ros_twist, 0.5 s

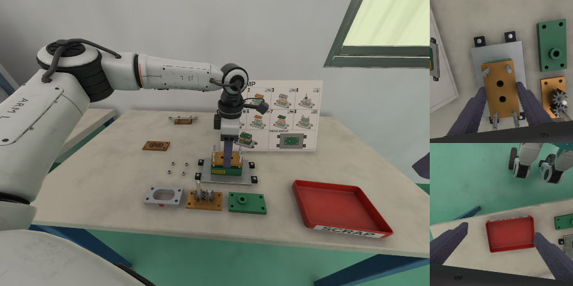R 400 -259 273, 0 1 -100, 0 100 1, 128. L 501 142 78, 0 0 -100, -94 -33 0, 58. Base. Head 24 38. Camera 149 35 429, 72 32 -62, 40 -92 0

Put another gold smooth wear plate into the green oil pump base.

right_twist: {linear: {x: 0.000, y: 0.000, z: 0.000}, angular: {x: 0.00, y: 0.00, z: 0.00}}
right_gripper: {position: 0.128}
left_twist: {linear: {x: 0.000, y: 0.000, z: -0.030}, angular: {x: 0.00, y: 0.00, z: 0.00}}
left_gripper: {position: 0.074}
cmd_vel: {linear: {x: 0.000, y: 0.000}, angular: {z: 0.000}}
head: {pan: 0.00, tilt: 0.00}
